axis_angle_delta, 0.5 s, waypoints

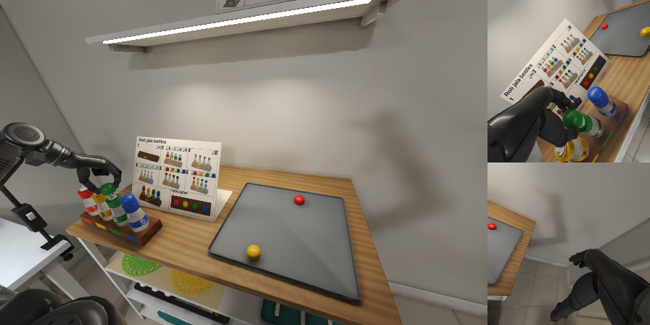R 446 -157 408, 0 0 -100, 100 0 0, 96, tips 15 -12 123, 21 106 124, 4 106 125, -13 107 122, -28 104 102. L 179 726 193, 0 -1 -100, -100 10 0, 33, tips 15 -23 124, 24 -71 125, 6 -71 125, -10 -43 56, -22 -42 51. Base. Camera 120 62 512, 65 58 -49, 63 -77 -7

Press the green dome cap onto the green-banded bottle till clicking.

right position: 0.0 0.0 0.0; thumb: 0.0 0.0 0.0
left position: 0.6 -0.1 -1.3; rotation: 0.14 0.99 0.01 9.4; gripper: 1.8; thumb: 0.3 -3.2 -1.0; index: -0.2 1.6 -0.5; middle: 0.0 1.6 -0.6; ring: 0.0 0.1 0.0; little: 0.1 0.1 0.1
base: 0.0 0.0 0.0
